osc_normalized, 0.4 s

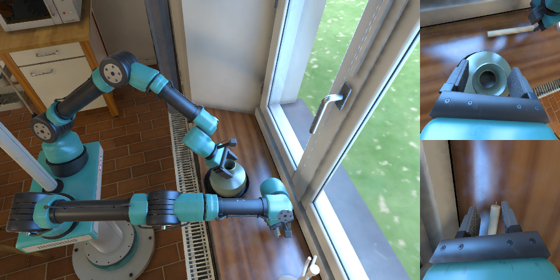R 872 -395 46, 16 -38 -91, -98 -18 -10, 44. L 737 -144 149, 65 -32 -69, -44 -90 0, 76. Camera 557 -706 1043, 11 62 -78, 98 -20 -2

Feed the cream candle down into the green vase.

[-0.018, 0.031, -0.014, 0.082, 0.017, -0.046, 0.07, 0.000, 0.000, 0.000, 0.000, 0.000, 0.000, -0.62]
